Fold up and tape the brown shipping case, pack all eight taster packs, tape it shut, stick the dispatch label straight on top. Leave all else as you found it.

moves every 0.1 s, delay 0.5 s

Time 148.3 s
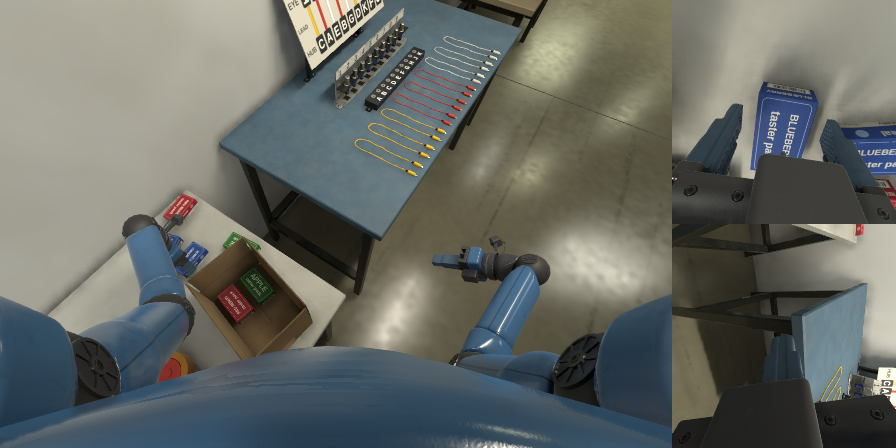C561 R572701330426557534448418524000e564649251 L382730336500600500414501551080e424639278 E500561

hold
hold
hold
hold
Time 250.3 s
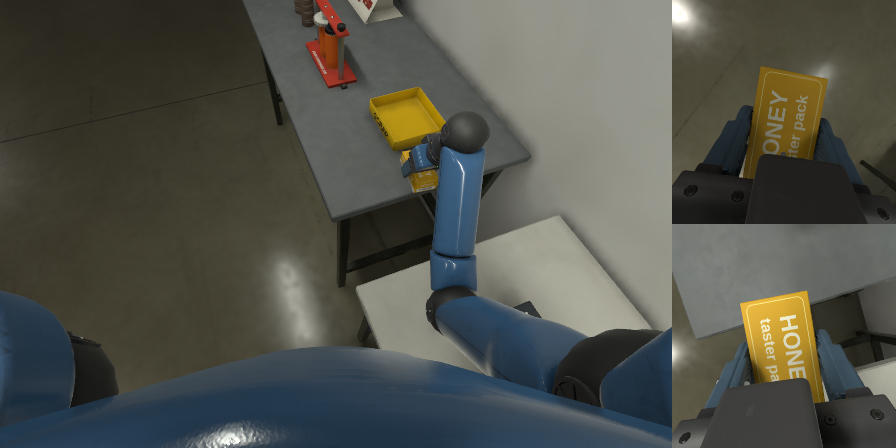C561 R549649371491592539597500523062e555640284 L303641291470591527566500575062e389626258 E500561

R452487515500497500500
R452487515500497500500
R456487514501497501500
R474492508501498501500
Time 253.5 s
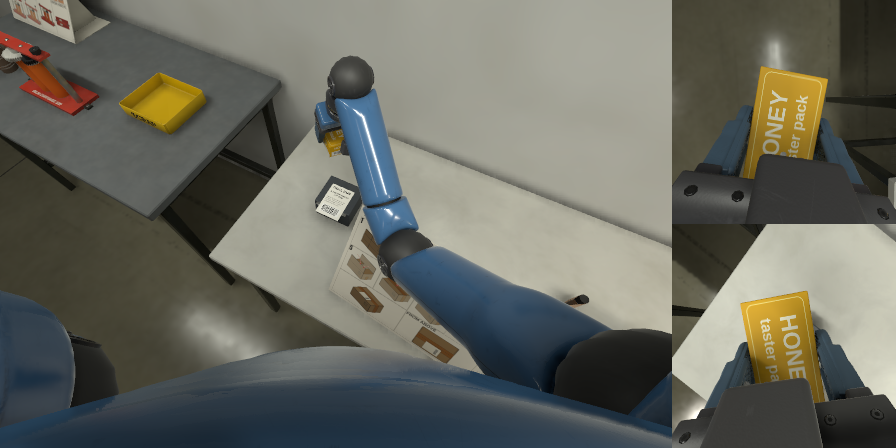C561 R501637387486591539594500533062e536626299 L303641291470591527566500575062e390626260 E500561

B498498494
B500494491
B499488481
B498482471
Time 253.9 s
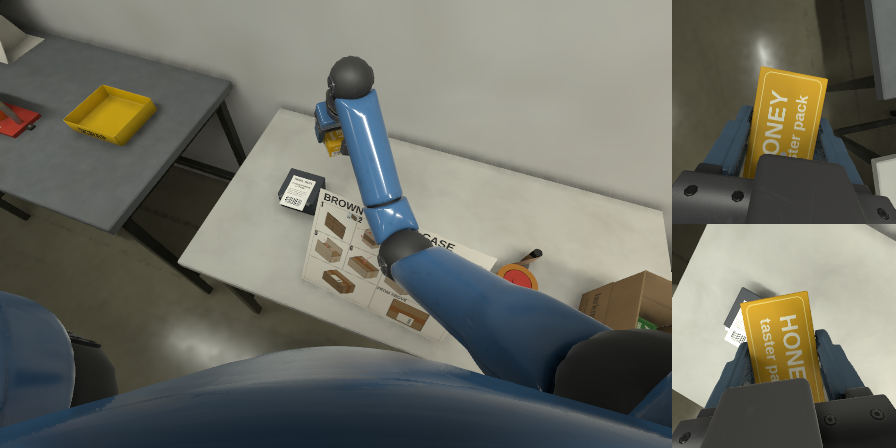C561 R501637387486591539594500533062e535626300 L303641292470591527566500575062e389626259 E500561

B497476461
B496470452
B495465444
B494462438
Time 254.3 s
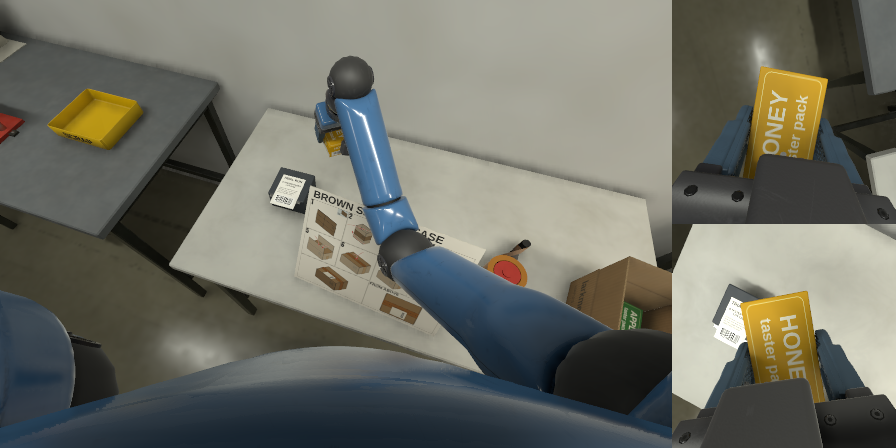C561 R502637387487591539594500533062e538626300 L304642291470592527566499575062e392626260 E500561

B493459433
B493457428
B492455424
B492453422
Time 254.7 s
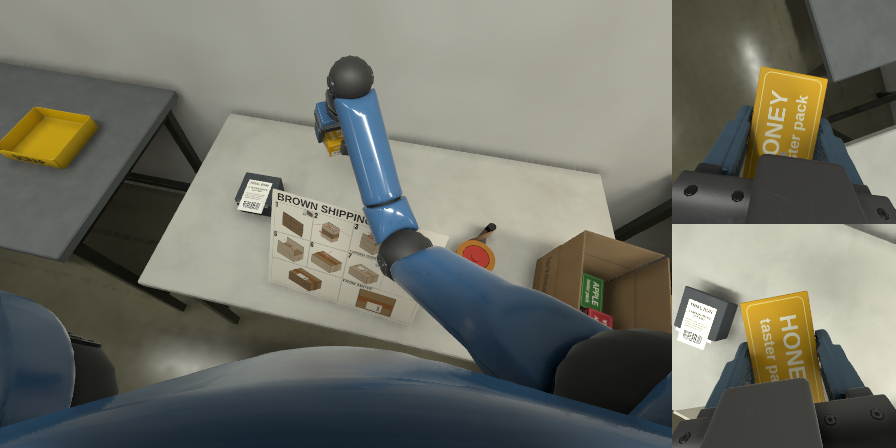C561 R501637387487591538594500533062e539626300 L303641291470591527566500575062e392626261 E500561

B492453423
B492454424
B493456426
B494459431
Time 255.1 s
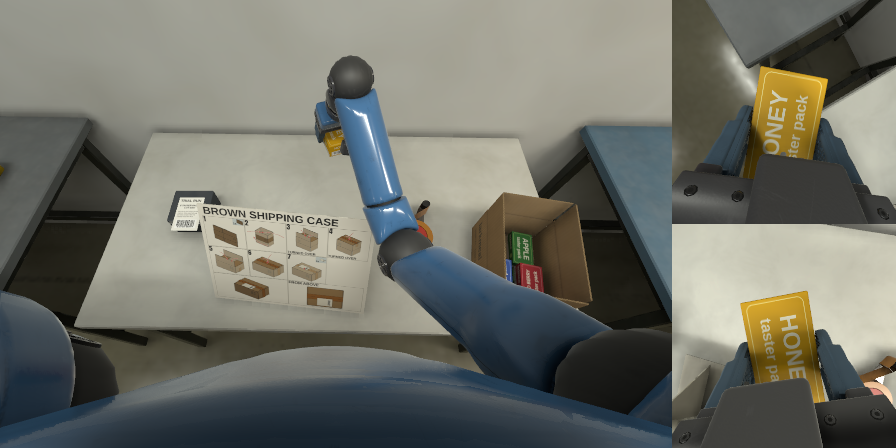C561 R502638387487591538594500533062e540626299 L303642291470592527566500575062e394626261 E500561

B494461436
B494465442
B495470449
B497475459
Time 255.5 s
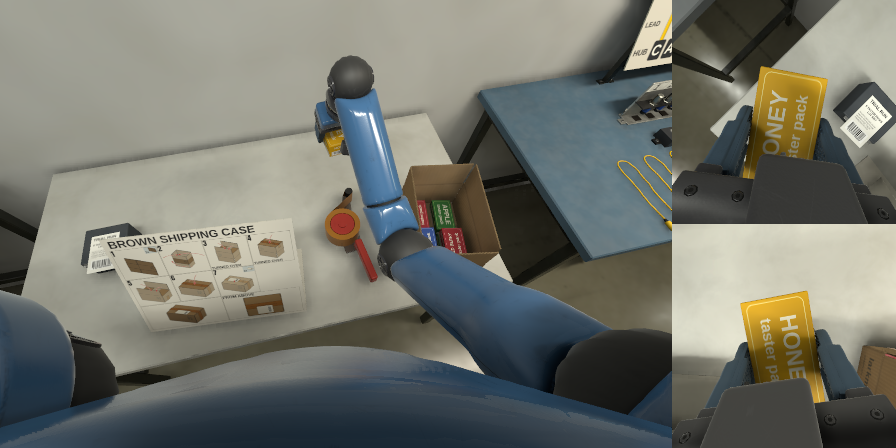C561 R501638387486591538594501533062e534626300 L303641291470591527566500575062e388626258 E500561

B498480468
R497499499500500499500 B499486477
B499493488
hold
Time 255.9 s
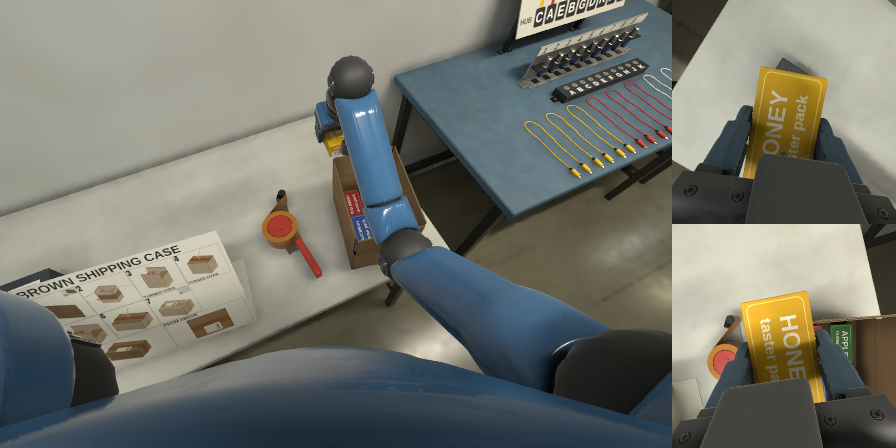C561 R501638387486591538594500533062e537626299 L303641291470591527566500575062e391626260 E500561

hold
hold
R501499500
hold
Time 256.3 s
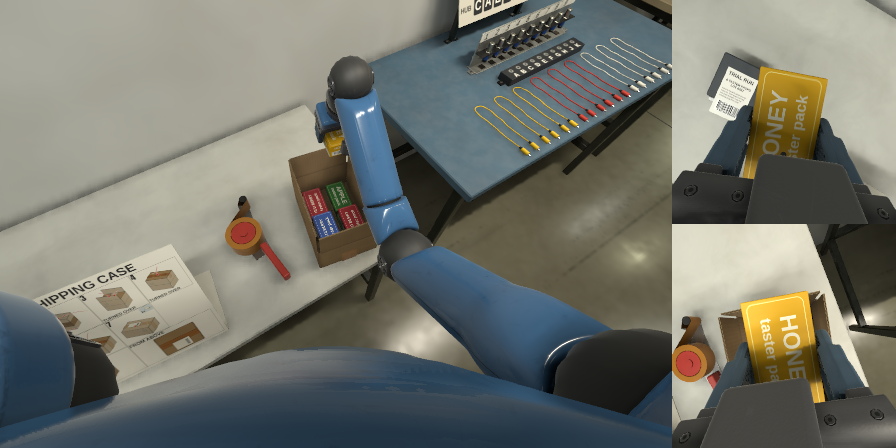C561 R501637387486591538594500533062e533626300 L303641291470591527566500575062e388626259 E500561

hold
hold
hold
hold
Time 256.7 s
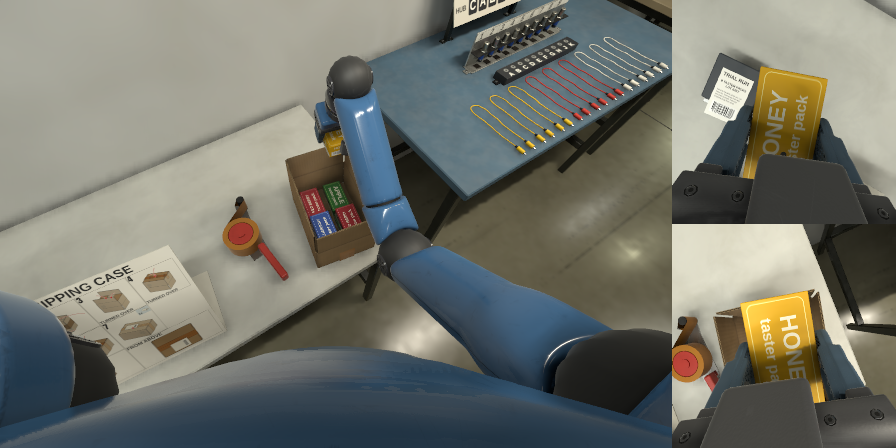C561 R502637387487591538594500533062e535626301 L303642291470592527566500575062e390626259 E500561

R499518500
R499538502500499500500
R499545502
R499541502
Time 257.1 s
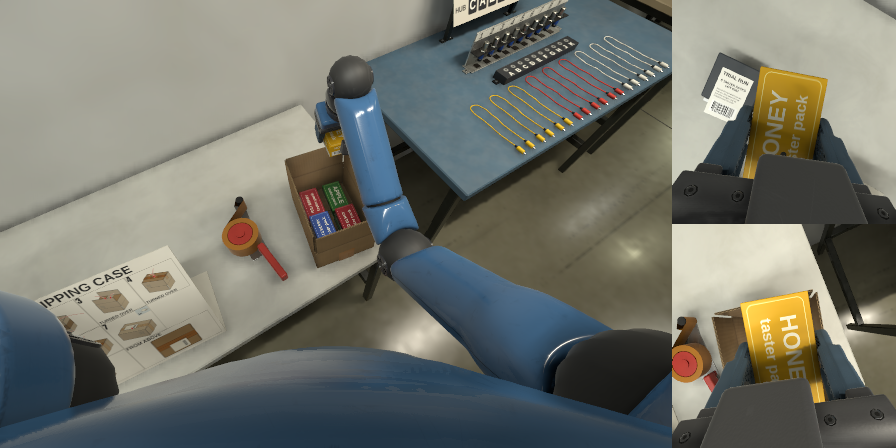C561 R501637387487591538594500533062e534626301 L303641291470591527566500575062e389626258 E500561

R499525500
R500507499
hold
hold
